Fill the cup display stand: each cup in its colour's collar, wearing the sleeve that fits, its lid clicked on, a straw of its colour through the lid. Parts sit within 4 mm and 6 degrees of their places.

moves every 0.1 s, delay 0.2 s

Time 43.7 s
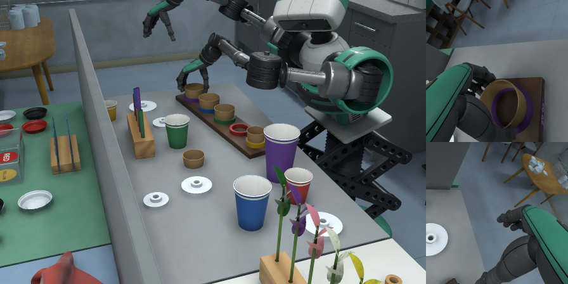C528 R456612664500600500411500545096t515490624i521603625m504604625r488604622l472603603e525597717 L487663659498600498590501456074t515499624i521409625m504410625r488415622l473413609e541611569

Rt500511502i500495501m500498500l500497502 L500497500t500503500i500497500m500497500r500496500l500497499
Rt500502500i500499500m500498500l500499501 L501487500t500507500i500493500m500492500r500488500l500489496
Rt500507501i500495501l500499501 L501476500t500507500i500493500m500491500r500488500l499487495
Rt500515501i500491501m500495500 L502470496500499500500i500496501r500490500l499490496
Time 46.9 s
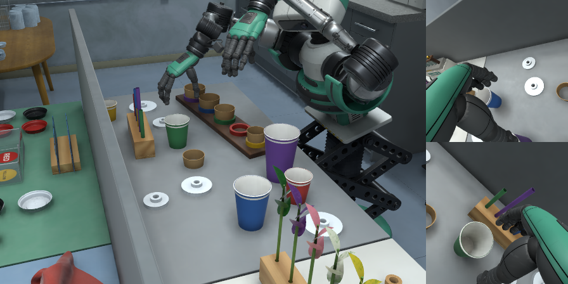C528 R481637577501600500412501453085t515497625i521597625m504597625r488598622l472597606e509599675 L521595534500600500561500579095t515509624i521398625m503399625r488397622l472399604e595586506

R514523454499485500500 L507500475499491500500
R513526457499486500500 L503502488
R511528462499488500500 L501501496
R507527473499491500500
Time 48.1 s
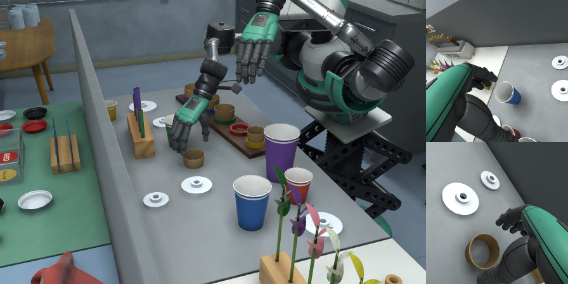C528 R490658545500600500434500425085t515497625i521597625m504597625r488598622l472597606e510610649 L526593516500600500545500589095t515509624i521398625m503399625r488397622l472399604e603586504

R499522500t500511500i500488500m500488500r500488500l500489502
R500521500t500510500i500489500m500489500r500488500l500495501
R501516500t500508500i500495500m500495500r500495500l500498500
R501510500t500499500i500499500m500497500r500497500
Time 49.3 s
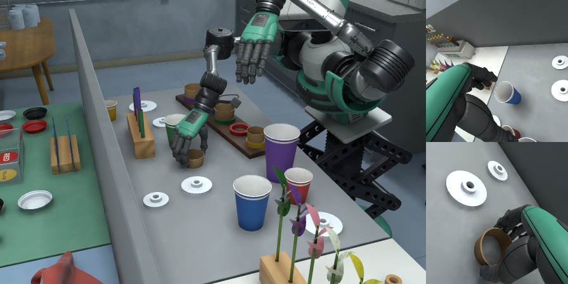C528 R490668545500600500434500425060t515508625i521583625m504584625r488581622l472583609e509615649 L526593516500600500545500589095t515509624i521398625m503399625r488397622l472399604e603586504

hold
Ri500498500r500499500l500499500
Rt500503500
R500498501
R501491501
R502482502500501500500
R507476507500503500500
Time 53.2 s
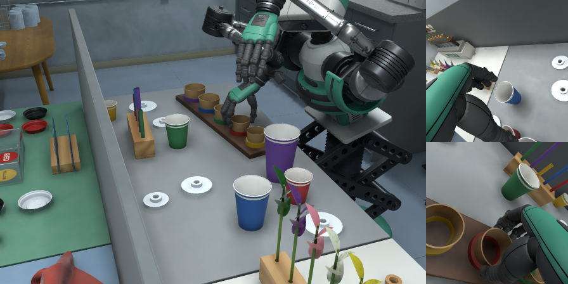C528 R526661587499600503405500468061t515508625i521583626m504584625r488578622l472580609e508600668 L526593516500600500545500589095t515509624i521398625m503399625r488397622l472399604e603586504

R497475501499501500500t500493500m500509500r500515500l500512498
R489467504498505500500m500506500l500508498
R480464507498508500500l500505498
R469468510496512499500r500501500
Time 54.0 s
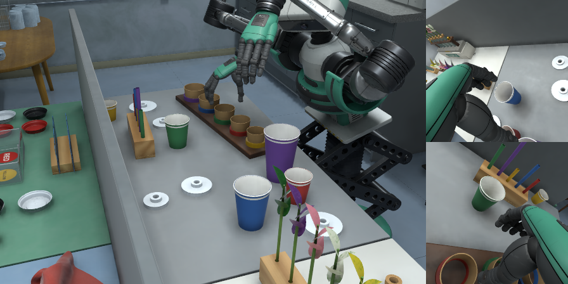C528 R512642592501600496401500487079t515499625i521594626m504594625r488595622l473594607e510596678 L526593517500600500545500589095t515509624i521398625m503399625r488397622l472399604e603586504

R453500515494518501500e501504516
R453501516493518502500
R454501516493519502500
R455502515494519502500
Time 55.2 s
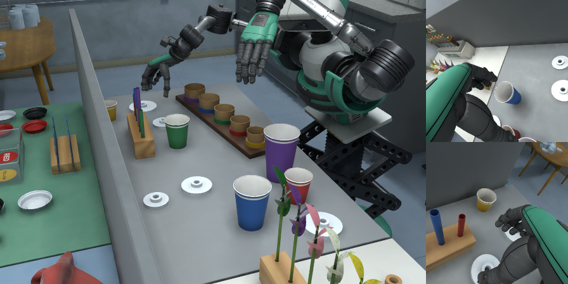C528 R454642610481595475422501563079t515499625i521594626m504594625r488595622l473594607e509603688 L526593517500600500545500589095t515509624i521398625m503399625r488397622l472399604e603586504

R455504514496519506500
R455505514496519506500
R455505513497518506500
R456507513497518506500
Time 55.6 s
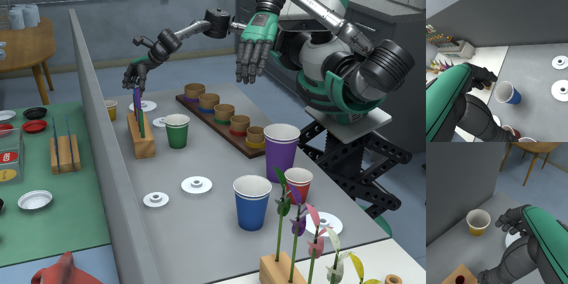C528 R434644616468592476442500581079t515499625i521594626m504594625r488595622l473594607e508606682 L526593517500600500545500589095t515509624i521398625m503399625r488397622l472399604e603586504

R460508511497517506500
R469511509498513505500
R479511505499509504500
R490507502
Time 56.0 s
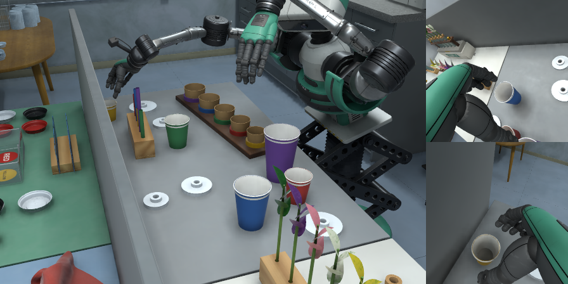C528 R416647621456588482463501593079t515500625i521594626m504594625r488595622l473594607e506609669 L526593516500600500545500589095t515509624i521398625m503399625r488397622l472399604e603586504

R497502500
hold
hold
R500508500t500502500i500498500m500497500r500498500l500497501
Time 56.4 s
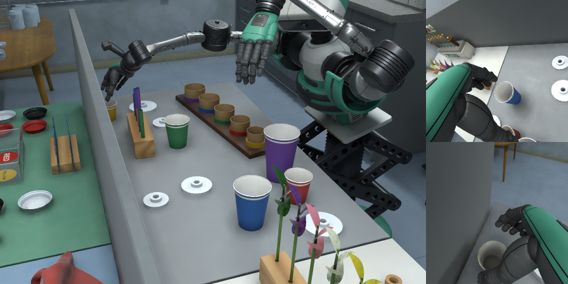C528 R412649622453587484468500595079t515500625i521594626m504594625r488595622l473594607e506612663 L526593516500600500545500589095t515509624i521398625m503399625r488397622l472399604e603586504

R500516500t500507500i500492500m500491500r500492500l500491502
R500522500t500511500i500489500m500488500r500489500l500489501
R500521499t500510500i500489500m500489500r500489500l499497500
R500517500t500508500i500496500m500495500r500495500
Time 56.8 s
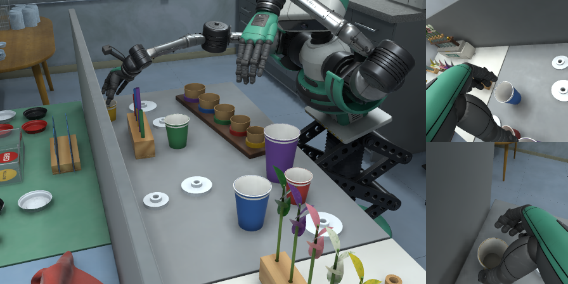C528 R412654622453587484468500595070t515503625i521589626m504588625r488590622l473586610e506613663 L526593516500600500545500589095t515509624i521398625m503399625r488397622l472399604e603586504

R500510500t500502500i500496500m500497500r500496500l499500499
R500504500i500499500m500499500r500495500l500494500
Ri500498500r500495500
Rt500502500i500497500m500498500r500494500l500495500
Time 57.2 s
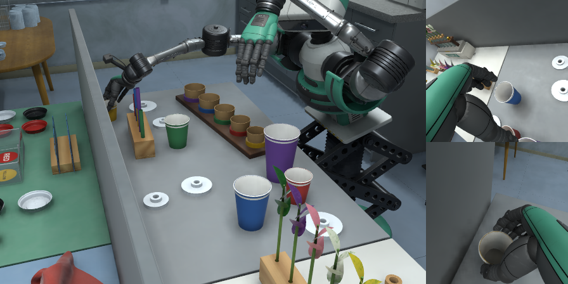C528 R412660622453587484468500595055t515511625i521582626m504581625r488581622l472583609e506616663 L526593516500600500545500589095t515509624i521398625m503399625r488397622l472399604e603586504

Rt500503500
R501498500l500498500
R502491501t500504500r500498500l500498500
R506483502500499500500m500498500
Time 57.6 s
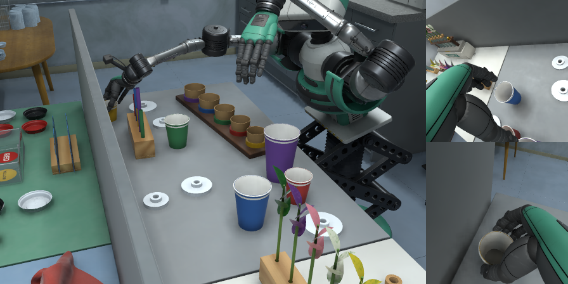C528 R412660622453587484468500595054t515511625i521580626m504579625r488575622l472577609e506616663 L526593516500600500545500589095t515509624i521398625m503399625r488397622l472399604e603586504

R517477502500494500500i500497500
R530475502500489500500r500499500l500499500
R543477502500485500500
R551480501500482500500
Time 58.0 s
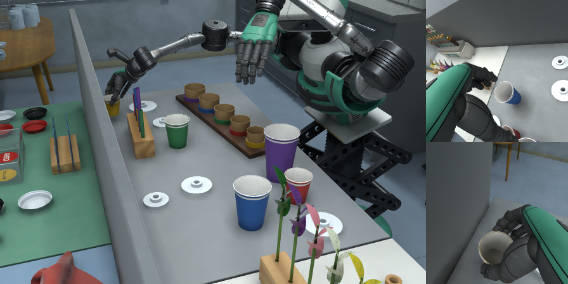C528 R417653622453587481463500593053t515511625i521579626m504579626r488574622l472576609e506613668 L526593516500600500545500589095t515509624i521398625m503399625r488397622l472399604e603586504

R555484499500480500500
R554487497500480499500e513489543
R553489494500480499500e513492536
R553490492500480499500
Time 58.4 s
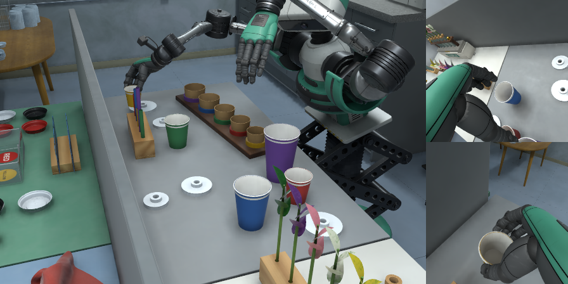C528 R437646622459586470441499581052t515511625i521579626m504579626r488573622l472575609e509608690 L526593517500600500545500589095t515509624i521398625m503399625r488397622l472399604e603586504

R552492491500479499500t500502500i500499500
R551492489500479499500
R550493487500480499500
R549492485500480499500
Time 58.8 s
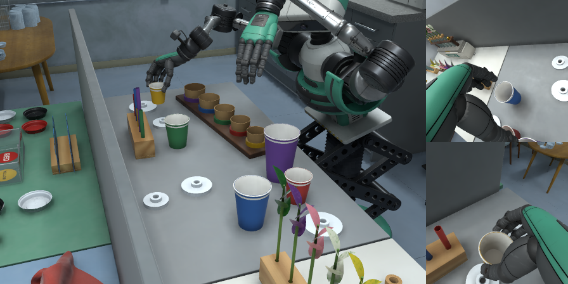C528 R459642618469586460421499561052t515511625i521579626m504579626r488573622l472575609e514606704 L526593516500600500545500589095t515509624i521398625m503399625r488397622l472399604e603586504

R547494483501480499500
R546494481500479499500
R546495479500479499500e503495503
R546495478500480500500e501493499
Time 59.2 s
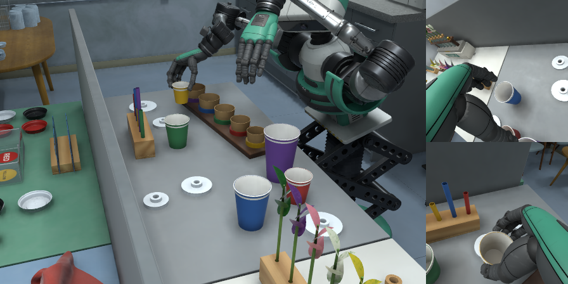C528 R479639612481587454407499537052t515511625i521579626m504579626r488573622l472575609e517606710 L526593517500600500545500589095t515509624i521398625m503399625r488397622l472399604e603586504

R545495476500480500500
R543495474500480499500
R542496471500480499500
R541497470500480500500
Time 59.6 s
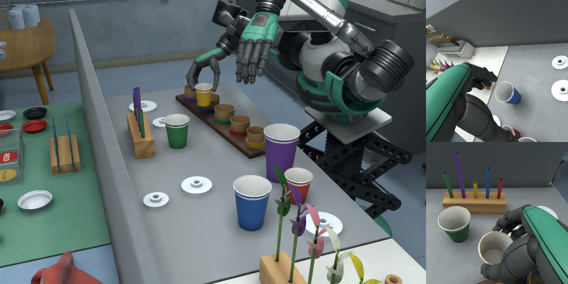C528 R498637602495587450400499509052t515511625i521579626m504579626r488573622l472575609e518604709 L526593517500600500545500589095t515509624i521398625m503399625r488397622l472399604e603586504

R541497468500480500500
R540498467500480499500e491492475
R539499464499480499500e491492471
R539500463499480500500
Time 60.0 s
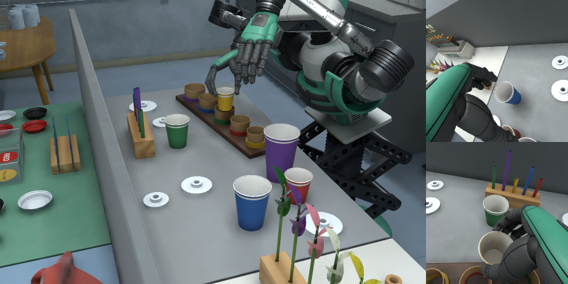C528 R516636589509587451402499480052t515511625i521579626m504579626r488573622l472575609e514602702 L526593517500600500545500589095t515509624i521398625m503399625r488397622l472399604e603586504

R536504463500481500500
R532507464500482500500
R524510472499487499500
R515512483499492499500
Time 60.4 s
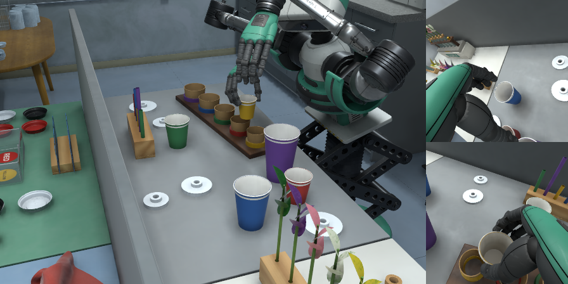C528 R532637574522587456411500454052t515511625i521579626m504579626r488573622l472575609e510599688 L526593516500600500545500589095t515509624i521398625m503399625r488397622l472399604e603586504

R506508493
R502503498 L500499501
R500500500
hold
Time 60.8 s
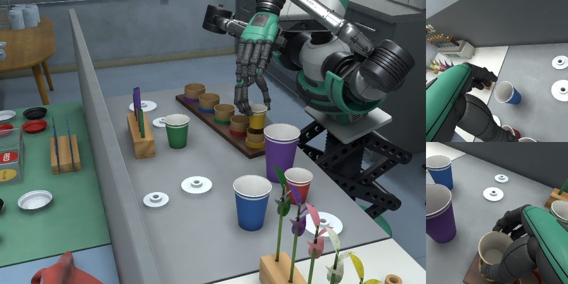C528 R538641568528587458416500445052t515511625i521579626m504579626r488573622l472575609e508601680 L526593516500600500545500589095t515509624i521398625m503399625r488397622l472399604e603586504

hold
R499505500
R499511500
R499517500
R500521500
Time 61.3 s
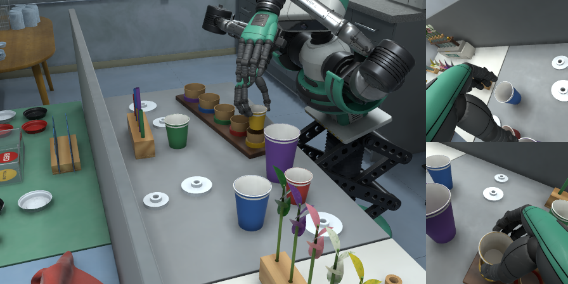C528 R537642568527587458416500445052t515511625i521579626m504579626r488573622l472575609e508602679 L526593517500600500545500589095t515509624i521398625m503399625r488397622l472399604e603586504

R500523500e498507499
R501522500500499501500e498508498
R501517500502500502500e498505495
R502513499503500502500e499501492
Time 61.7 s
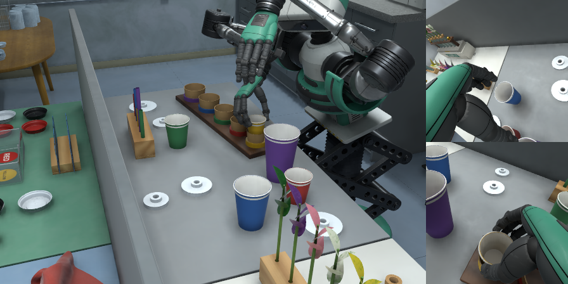C528 R537651568527587458416500445052t515511625i521579626m504579626r488573622l472575609e507605679 L526593517500600500545500589095t515509624i521398625m503399625r488397622l472399604e603586504

R501506498e500499493
hold
Rt501502500
Rt501501500
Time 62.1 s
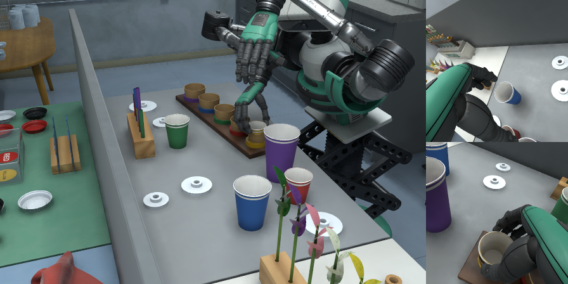C528 R538656567526588460416500445052t515511625i521579626m504578625r488573622l472575609e507606676 L526593517500600500545500589095t515509624i521398625m503399625r488397622l472399604e603586504

Rt500501500 L501501500t500498501i500502500m501501500r500502500l500501501
R500500501i500499500 L506507497500504500500
R500501501t499500500i500501500m500501500r500501500l500501500 L512515494500508500500
Rt500499500i500502500m500502500r500502500l500502500 L519523490500513500500
Rt500497500i500503500m500503500r500503500l500503500 L523528488500516500500
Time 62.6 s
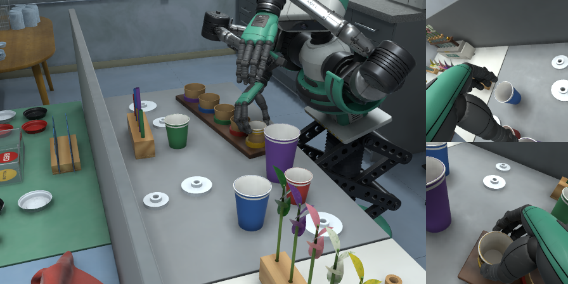C528 R537656567526588460416500445052t516511625i521579626m504578625r488573622l472575609e507607676 L526594516500600500547500589093t515508624i521400625m504399625r488399622l472400605e604587503

R501499500t500497500i500503500m500503500r500503500l500503500 L524530487500517500500e533543485
R501496500t500494500i500507500m500507500r500507500l500507500 L525531487500517500500
R500487500t500490500i500511500m500511500r500515500l501514499 L525532487500517500500
R499478501t500493500r500515500 L525531487500518500500
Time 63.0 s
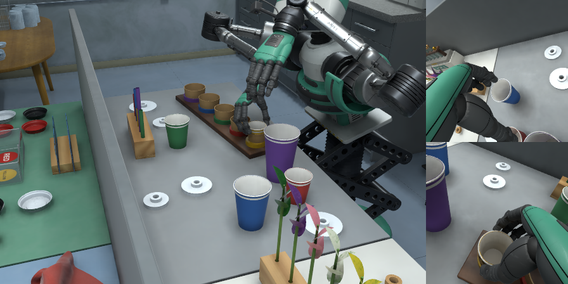C528 R538656568526588460416500445057t515509625i521582626m504581625r488576622l472578609e507607677 L535605512500600500564500577092t515507625i521400625m504399625r488399622l472400605e616600497

R495471507501501501500 L525533487500518499500
R490468514502502501500l500503499 L525535487500517499500
R482467524503504502500 L524538487500517499500
R475467532504505502500 L523540488500517500500
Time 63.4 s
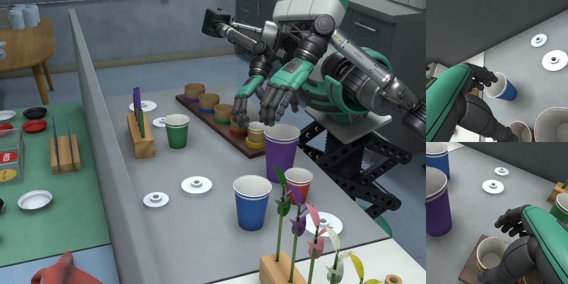C528 R537648568525588461416500446076t515501625i521592626m504591625r488592622l473592608e508603678 L545619506500600499581501558092t515507625i521400625m504399625r488399622l472400605e632617497

R471469537504506502500t500501500 L520542490500514500500
R470471539504506502500l500501500e514494540 L516541492500511500500
R469474539505506502500e515495538 L511535495500507499500
R468474540505507503500e516497535 L506526497500504500500
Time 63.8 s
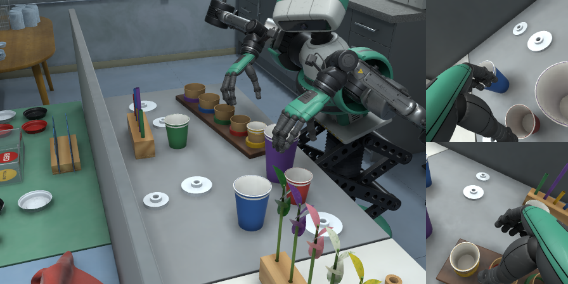C528 R527635580520591463413500451076t515501625i521592626m504592625r488592622l473593608e511599692 L555635501500600499592501538092t515507625i521400625m504399625r488399622l472400605e649632504

R468477540506507502500e515500531 L502515499
R468477540506506502500
R468477541506506502500
R468478541505507502500
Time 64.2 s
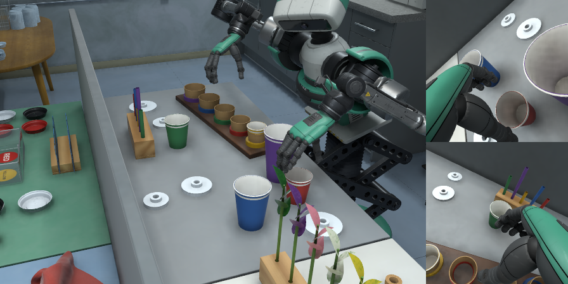C528 R514625597514594468408500460076t515501625i521592626m504592625r488592622l473593608e518598706 L558647500500600500595500531092t515507625i521400625m504399625r488399622l472400605e656638510

R467478541505507502500
R467479541506507502500
R467480541506507502500e511501514
R468480541506507502500e510499511
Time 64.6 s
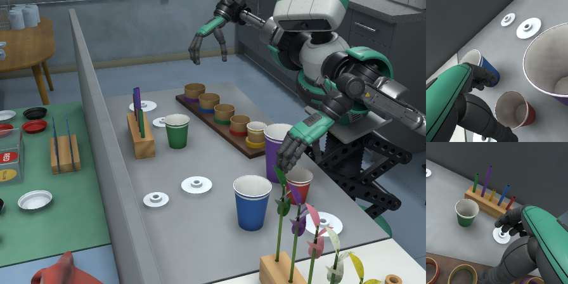C528 R501615614509596473405500468076t515501625i521592626m504592625r488592622l473593608e524599716 L558647500500600500595501532092t515507625i521400625m504399625r488399622l472400605e656638510

R468480541506507501500e509498509
R467481541506507501500
R467481541506507501500
R467480541506507502500
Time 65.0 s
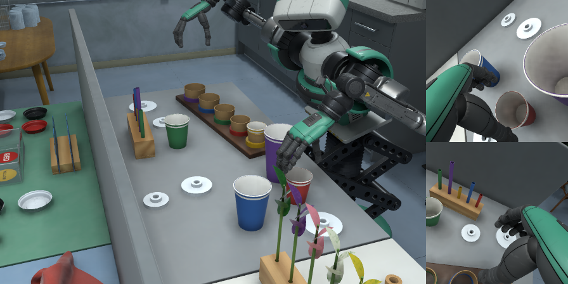C528 R487607632504598480402500478076t515501625i521592626m504592625r488592622l473593608e528599721 L558647500500600500595501532092t515507625i521400625m504399625r488399622l472400605e656637510

R467480542506507502500
R467481542506507501500
R466483542506507501500
R466484541506507501500
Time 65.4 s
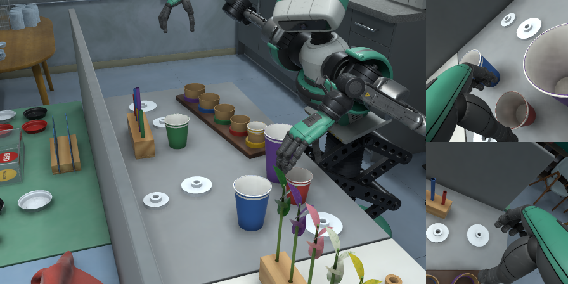C528 R473599649501599488401500488076t515501625i521592626m504592625r488592622l473593608e529599722 L558647500500600500595501532092t515507625i521400625m504399625r488399622l472400605e656638510

R467486540505507501500e499491495
R470488537505506501500
R476494529504505501500
R484501519503504500500
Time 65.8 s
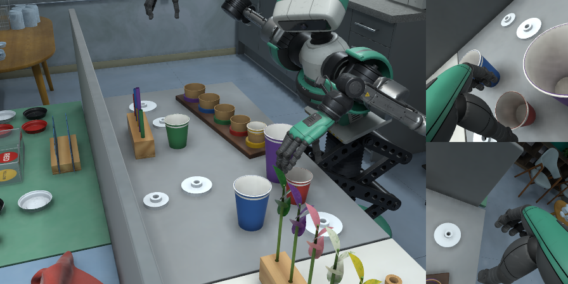C528 R459593667501600495400500497076t515501625i521592626m504592625r488592622l473593608e528597720 L558647500500600500595500532092t515507625i521400625m504399625r488399622l472400605e656638510

R491503509
hold
R500500500501500501500
hold
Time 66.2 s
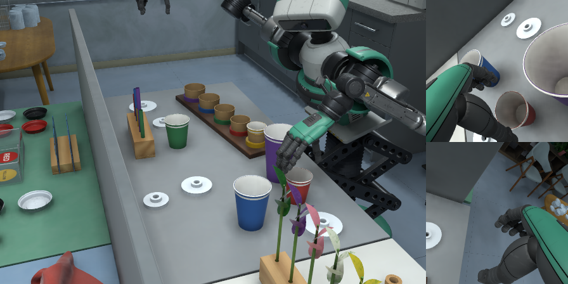C528 R452592676501600499400501503076t515501625i521592626m504592625r488592622l473593608e528596719 L558647500500600500595500532092t515507625i521400625m504399625r488399622l472400605e656638510

hold
L500508500t500499500i500504500m500503500r500502500
L500516500t500494500i500509500m500508500r500508500l501504502
L500521500t500490500i500512500m500512500r500511500l501507503
